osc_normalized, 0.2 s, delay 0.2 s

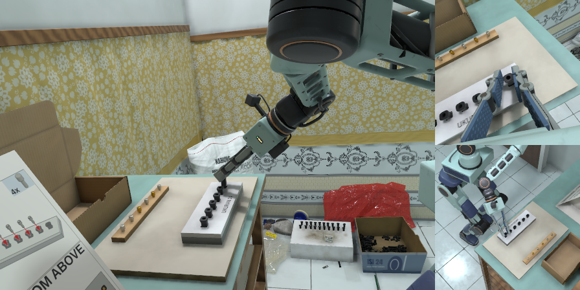R 452 -298 78, 66 -38 -65, -51 -86 0, 20. Base. Camera 456 513 396, 1 -96 -29, -99 2 -11

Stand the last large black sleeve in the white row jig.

[0.001, 0.001, -0.030, 0.000, 0.000, 0.000, 1.00, 0.000, 0.000, 0.000]
